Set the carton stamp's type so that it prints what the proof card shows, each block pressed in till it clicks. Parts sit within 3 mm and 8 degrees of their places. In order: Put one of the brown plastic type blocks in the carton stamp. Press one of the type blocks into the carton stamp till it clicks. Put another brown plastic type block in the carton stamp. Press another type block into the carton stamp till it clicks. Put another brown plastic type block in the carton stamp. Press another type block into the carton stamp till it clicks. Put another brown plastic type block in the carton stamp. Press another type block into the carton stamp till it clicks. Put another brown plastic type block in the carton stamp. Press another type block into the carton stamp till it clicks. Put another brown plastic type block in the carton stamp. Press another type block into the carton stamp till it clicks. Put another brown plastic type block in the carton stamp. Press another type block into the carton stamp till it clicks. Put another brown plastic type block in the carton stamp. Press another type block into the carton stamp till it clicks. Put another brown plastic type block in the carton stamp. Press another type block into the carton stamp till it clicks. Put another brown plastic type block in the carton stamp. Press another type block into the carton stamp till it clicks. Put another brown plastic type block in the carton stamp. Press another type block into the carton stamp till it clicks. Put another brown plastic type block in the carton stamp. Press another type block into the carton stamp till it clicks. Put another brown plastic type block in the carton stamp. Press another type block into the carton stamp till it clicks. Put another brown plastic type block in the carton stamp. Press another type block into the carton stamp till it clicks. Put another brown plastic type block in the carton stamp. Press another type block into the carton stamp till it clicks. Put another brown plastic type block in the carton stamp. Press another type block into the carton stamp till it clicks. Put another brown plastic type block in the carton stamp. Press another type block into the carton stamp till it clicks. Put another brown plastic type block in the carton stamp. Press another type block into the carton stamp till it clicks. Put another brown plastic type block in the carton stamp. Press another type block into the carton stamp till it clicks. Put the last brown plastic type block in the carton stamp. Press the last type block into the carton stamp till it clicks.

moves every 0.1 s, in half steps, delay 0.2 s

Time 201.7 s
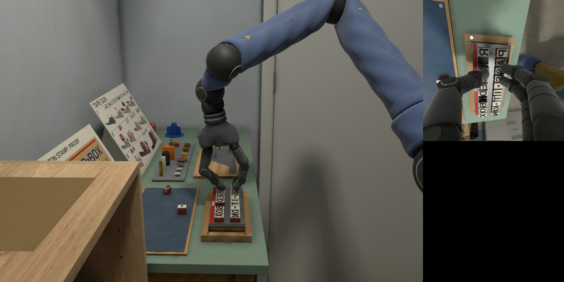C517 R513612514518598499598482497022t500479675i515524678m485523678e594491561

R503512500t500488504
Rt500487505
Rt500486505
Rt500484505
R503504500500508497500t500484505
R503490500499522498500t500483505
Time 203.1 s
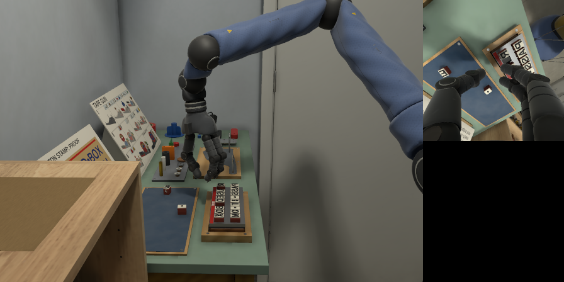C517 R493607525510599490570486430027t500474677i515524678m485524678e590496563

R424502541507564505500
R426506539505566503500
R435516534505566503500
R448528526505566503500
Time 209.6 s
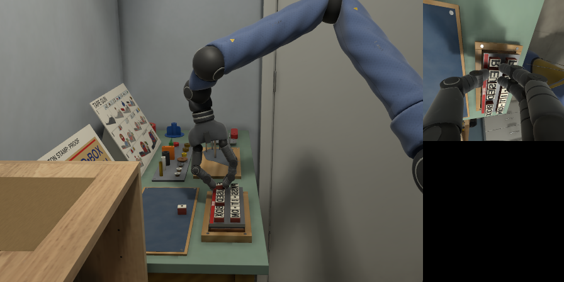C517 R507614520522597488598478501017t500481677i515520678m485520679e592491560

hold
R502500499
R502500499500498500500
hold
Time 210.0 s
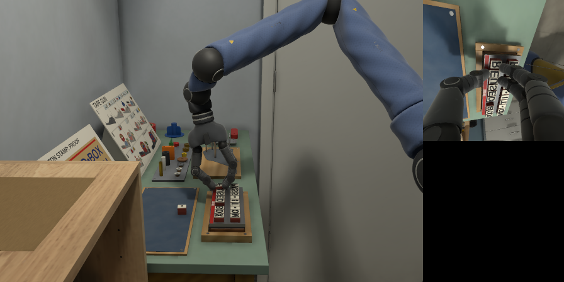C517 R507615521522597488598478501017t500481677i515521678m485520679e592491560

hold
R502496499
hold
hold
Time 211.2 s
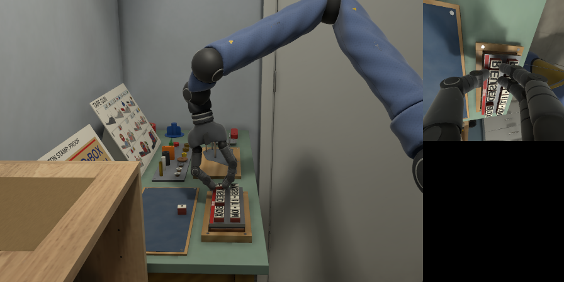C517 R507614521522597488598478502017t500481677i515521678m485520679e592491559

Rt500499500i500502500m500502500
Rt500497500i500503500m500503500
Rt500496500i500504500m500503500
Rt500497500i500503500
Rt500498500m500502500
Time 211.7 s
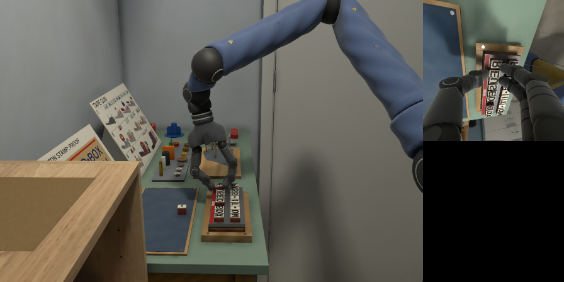C517 R506615521522597488598478502022t500478677i515523678m485522679e592491559

Ri500499500
R504490499503500500500t500499500i500498500m500500499
R507480499507502502500
R516474497511502504500
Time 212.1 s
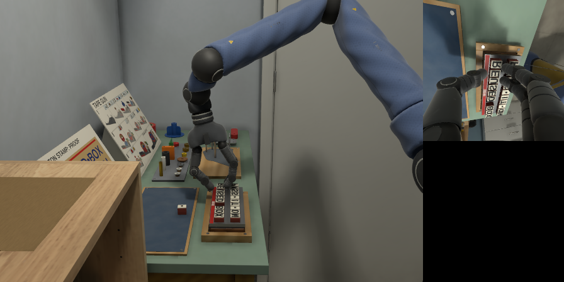C517 R507614521522597489598478502027t500475677i515525678m485524679e592491559

R530476493514502504500
R538484492513502502500
R535496494510502502500
R521508497
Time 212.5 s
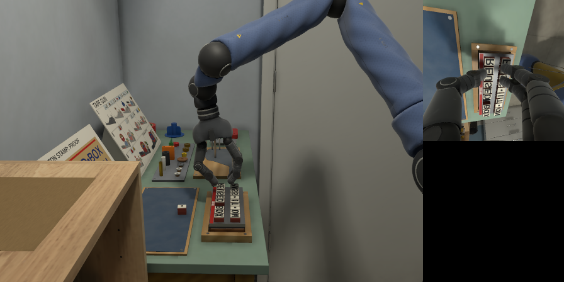C517 R512610520520598497598480498026t500475677i515524678m485524678e596486556

R507514499
R499514498
R499514498
R502512499t500495502
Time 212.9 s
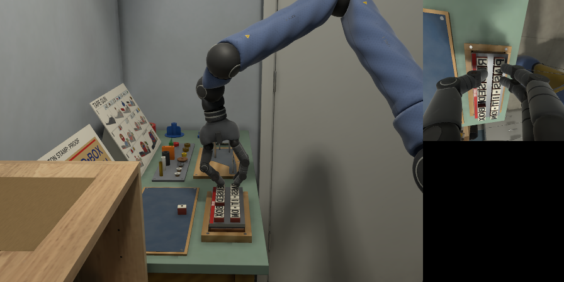C517 R513612520518598499598482497023t500479675i515524678m485524678e597486557

hold
R504510499t500493503
Rt500492503
Rt500491504
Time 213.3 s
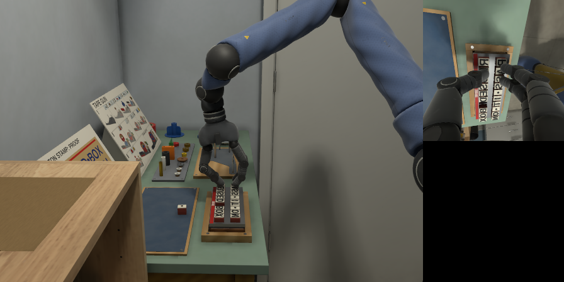C517 R513612520518598499598482497022t500480674i515524678m485524678e597487557

R504500499t500490504
R504486499500498500500t500489504
R484476490500496503500t500489504
R458472475500496506500t500494502e467514499
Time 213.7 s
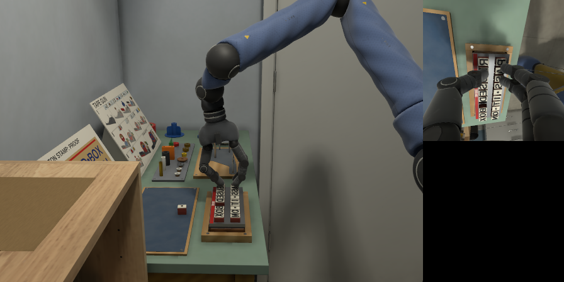C517 R513611520518598499598482498027t500474677i515524678m485524678e598486557

R435478464501496507500t500503499e443524498
R420490458501496507500t500506498
R411500455501496507500
R410506453499496508500t500503499
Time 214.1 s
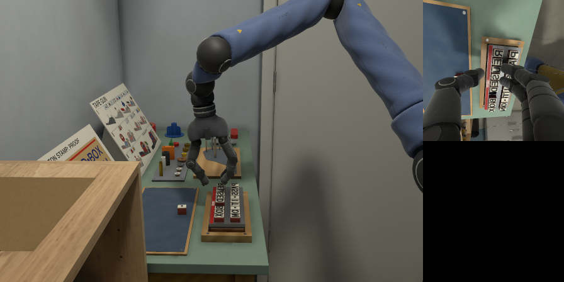C517 R500608513514599500599486501029t500472678i515524678m485524678e588488554

R425516461499496508500
R447528472499496508500
R469530482498498510500
R488524492498498507500
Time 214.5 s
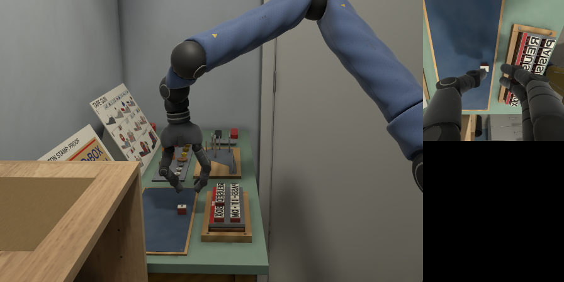C517 R483612505510600501599490504027t500475677i515524678m485524678e575489546

R497514497500498506500
R500506497
R502502499500500503500
hold
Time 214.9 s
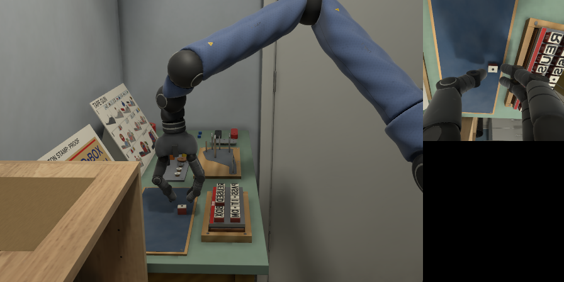C517 R481616504506600501600494505027t500475677i515524678m485524678e573491547

hold
hold
hold
R502510499
R502524499
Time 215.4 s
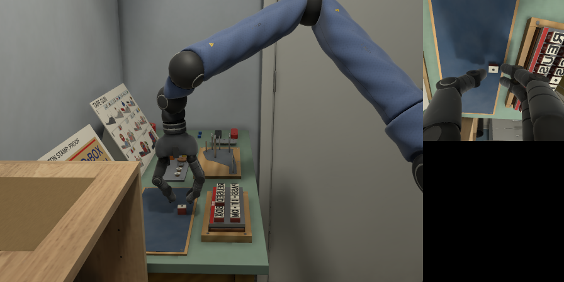C517 R481617504506600500600494505027t500475677i515524678m485524678e574492548

R502528499
R502520499
R503510497
R503504497
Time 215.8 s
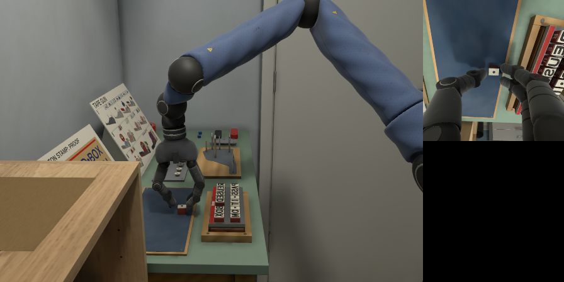C517 R481622504506600500600494505027t500475677i515524678m485524678e571494549

hold
hold
Rt500505500i500496500m500496500
Rt500506500i500495500
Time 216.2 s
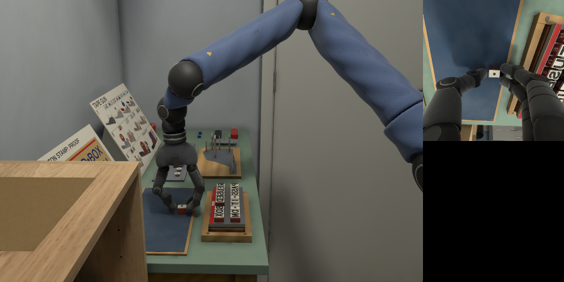C517 R481623504506600500600494505027t500475677i515524678m485524678e571495549

Rt500506500i500495500m500496500
Rt500501500i500499500m500495500
Rt500503499i500498499m500499500
Rt500506498i500495498m500497499
Rt500507497
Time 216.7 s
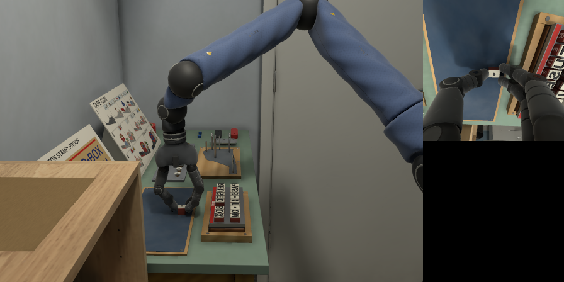C517 R481623504506600500600494505019t500479677i515521679m485520678e571495549

hold
Ri500494499m500496499
Ri500494498
hold
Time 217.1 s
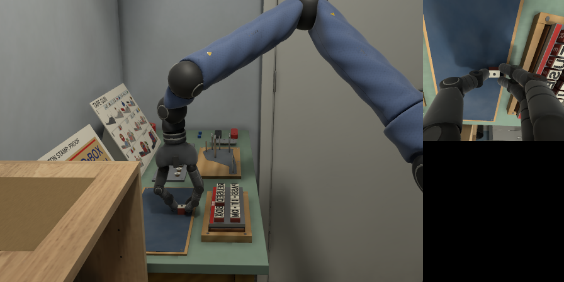C517 R481623504506600500600494505017t500480676i515520678m485520678e571495549

R503494500
R503484500
R503470497
R505450496499502498500
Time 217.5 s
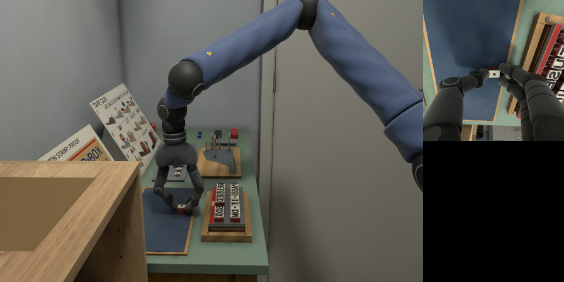C517 R481623504506600500600494505017t500480676i515520678m485520678e572494549

R513434494498504494500
R535436486495506491500
R559450476495506488500
R573470472494506487500t500507498i500494498m500495498
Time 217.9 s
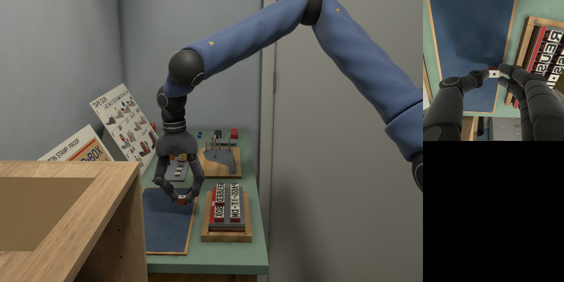C517 R483612503508600499600492503017t500480676i515520678m485520678e576490548

R579486467494508487500t500508498i500493498
R573498469492508488500
R563504475492508488500m500495498
R544506484494506490500t500508497
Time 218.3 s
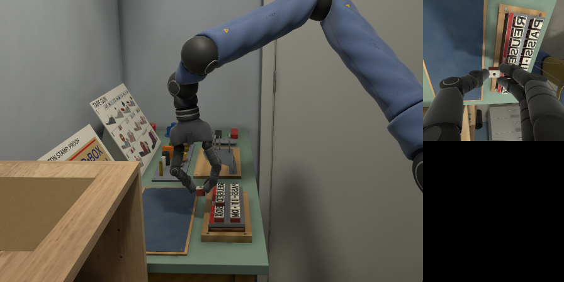C517 R498607497516599494599484498017t500480677i515520678m485519678e583490553

R525508489495504491500
R512506495498502494500t500506498m500496499
R506504498499502496500t500505498i500494498m500497499
hold
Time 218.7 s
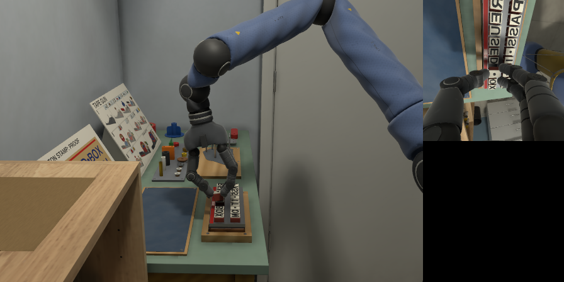C517 R506609494521597489597478495017t500481677i515520678m485519678e584492556

hold
hold
hold
hold
R502504499501500502500
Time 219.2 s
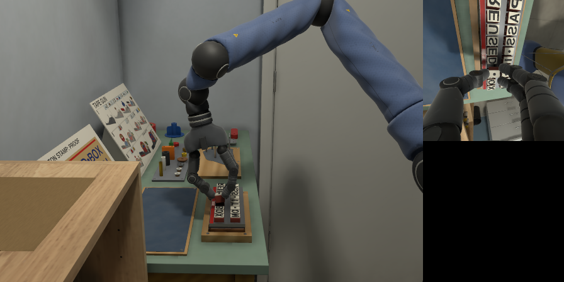C517 R506609494523597489597477495017t500480677i515520678m485519678e583493556

R502510499
R503516497500502503500
R503518497
R503514500
R503510500
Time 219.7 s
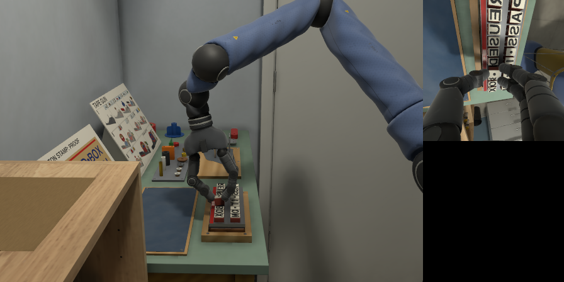C517 R506612494521597489597478494017t500480677i515520678m485519678e582495558

R500504500
R498500501
hold
R503498500
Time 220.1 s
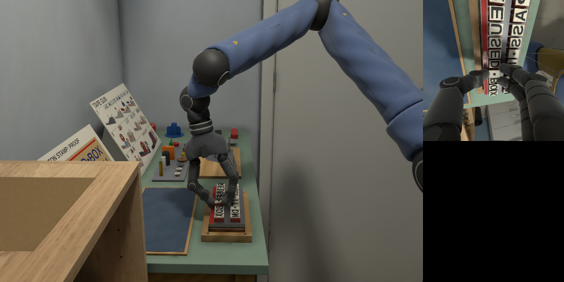C517 R506615494521597489597478494017t500480677i515520678m485519678e582496558

hold
R502498499
hold
hold
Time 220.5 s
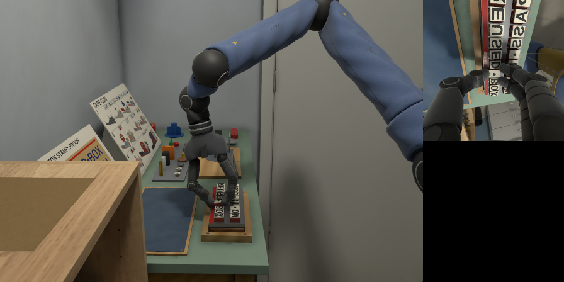C517 R506615494521597489597478494017t500480677i515520678m485520678e582496558

Rt500504499i500495499
Rt500501500i500498500m500499500
Rt500499500i500501500m500501500
Rt500498500i500502500m500502500
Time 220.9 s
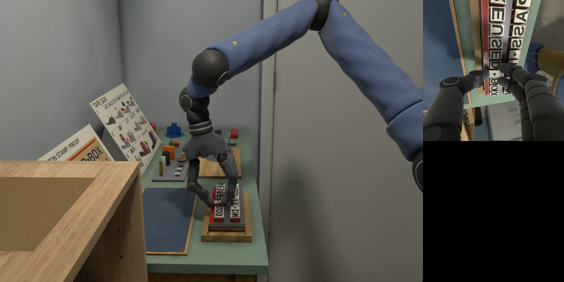C517 R506615494521597489597478494018t500480677i515521679m485520678e582496558

Rt500497500i500504500m500504500
hold
Rm500501500
Rt500498500i500500499
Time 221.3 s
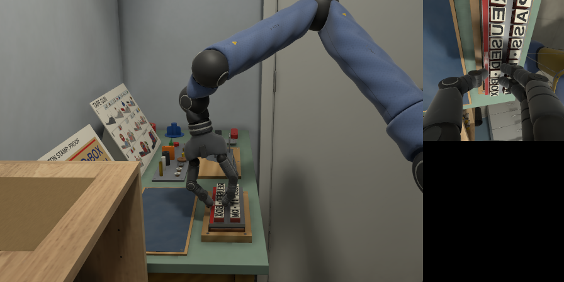C517 R506615494521597489597478494024t500477677i515524679m485523678e582496558

hold
R504486499504498502500i500499500
R509476498507496502500m500501500
R522472495510494502500
R535478494511494504500
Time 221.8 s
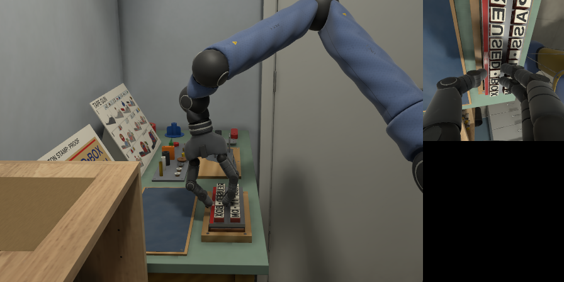C517 R506613494521597491598479494026t500475677i515524678m485523678e582493556

R536490493510494502500
R530502493507496502500
R515510495
R503512497
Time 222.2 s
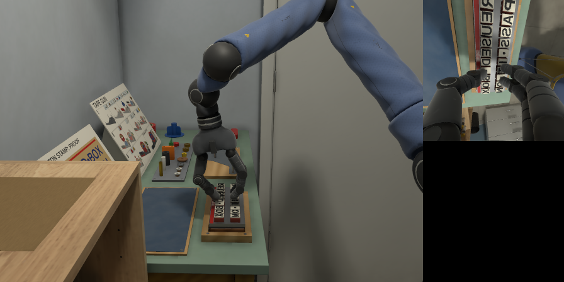C517 R512611493519598498598481497026t500475677i515524678m485524678e586489554

R499514498t500499500
R500514500
R502512499t500495502
Rt500494503
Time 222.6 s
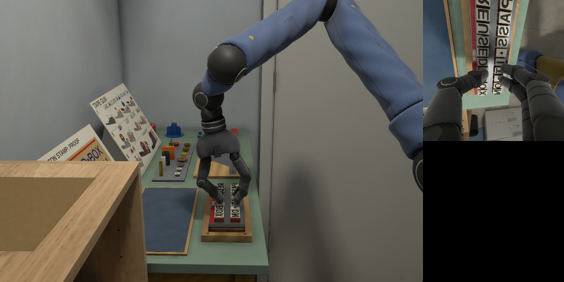C517 R512612493518598499598482497022t500479675i515524678m485524678e585490554

Rt500493503
Rt500492504
R504508499t500486504i500504500m500504500
R504494499t500475503i500513500m500512500
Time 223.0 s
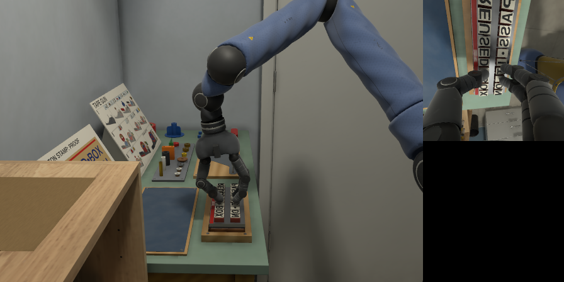C517 R512612493517598499598483497022t500480675i515524678m485524678e585490554

R504478499t500463502i500520500m500520500
R503452500498500501500t500462500i500518500m500518500
R503428500500500506500t500486499m500511500
R506418500502500512500t500504500
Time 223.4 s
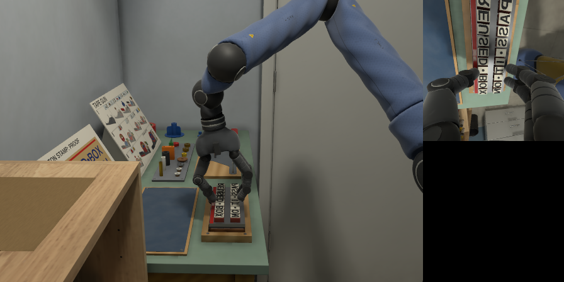C517 R512608493518598499598482497072t500446677i515541679m485541678e588488554

R505420503502500514500t500511500
R506422510500500516500t500509500
R504426520500500516500
R506446537502500512500
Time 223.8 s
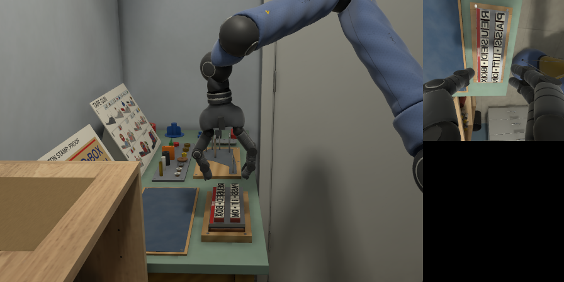C517 R512591494508600499600492497072t500451677i515545678m485545678e600483554

R507466552502500509500
R506484550
R506492537500500503500
R504496520501500502500
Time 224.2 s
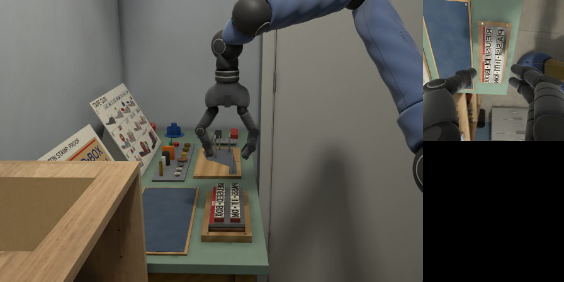C517 R513583504501600499600499497070t500453677i515545678m485545678e611483558

R502498509
hold
hold
R504496499
